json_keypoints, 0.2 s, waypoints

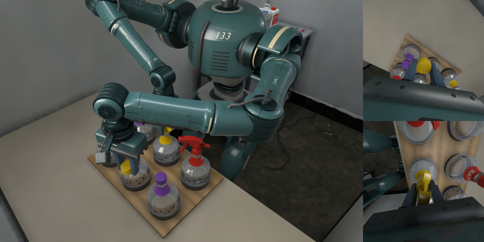R 321 -11 161, 2 -2 -100, 99 15 2, 32. L 548 105 251, 0 0 -100, 35 -94 0, 32. Base. Camera 730 486 748, -53 -54 -65, -70 71 -1
{"right": {"points": [318.6, -8.2, 281.4, 295.1, -14.8, 161.1, 346.5, -7.1, 161.9]}, "left": {"points": [547.8, 105.5, 370.6, 556.8, 81.1, 250.7, 538.5, 129.5, 250.6]}, "base": [0.0, 0.0, 0.000]}

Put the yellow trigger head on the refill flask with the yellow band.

{"right": {"points": [317.5, -8.1, 276.5, 310.1, -6.1, 156.3, 328.8, -13.1, 156.7]}, "left": {"points": [548.2, 106.3, 370.2, 551.5, 96.7, 250.2, 544.4, 115.5, 250.2]}, "base": [-0.1, 0.1, 0.000]}
